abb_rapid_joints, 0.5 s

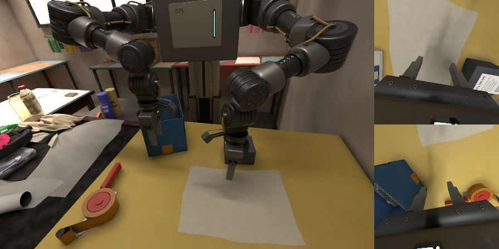R joints 94 13 -113 102 -67 0 -96, 482 -106 985, -1 0 -100, 100 6 -1, 52. L joints 77 23 -98 86 -71 -10 65, 531 158 913, 2 -8 -100, -100 -5 -1, 67. Torso joints 863. Base. Camera 957 141 1366, -81 -22 -54, -20 98 -8
T_ROB_R: MoveAbsJ [93.9,13.3,-113.4,101.7,-67.0,-0.3,-95.9], vmax, fine, tool0;
T_ROB_R: g_MoveTo 51.5;
T_ROB_L: MoveAbsJ [76.6,22.8,-98.5,86.4,-71.1,-10.3,64.9], vmax, fine, tool0;
T_ROB_L: g_MoveTo 67.3;
Set_torso [862.7];
Set_base [0.0,0.0,0.0];

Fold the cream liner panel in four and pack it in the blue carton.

T_ROB_R: MoveAbsJ [89.9,6.5,-113.8,94.8,-65.7,-2.0,-94.9], vmax, fine, tool0;
T_ROB_L: MoveAbsJ [76.7,31.8,-100.0,93.4,-71.0,-11.3,62.3], vmax, fine, tool0;
T_ROB_L: g_MoveTo 51.9;
